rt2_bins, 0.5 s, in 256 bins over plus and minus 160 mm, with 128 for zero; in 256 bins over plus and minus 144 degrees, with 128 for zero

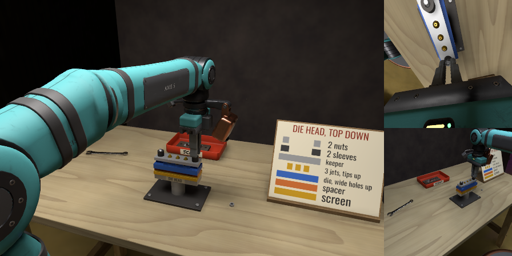R 447 -245 159, -1 1 -100, 87 -50 -1, 12. Base. Camera -254 -149 519, 92 -11 -38, -12 -99 0

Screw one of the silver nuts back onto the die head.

0 128 128 128 128 128 110 255 128 128 128
